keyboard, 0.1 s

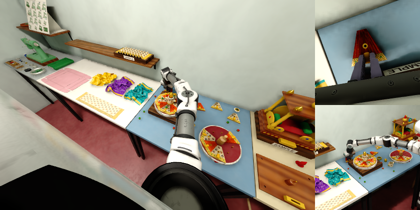R 100 617 736, 17 95 26, 84 0 -54, 13. Base. Camera 1448, 0 74 67, 100 0 0

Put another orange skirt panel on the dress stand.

> d14 r14 s4 e3 x13
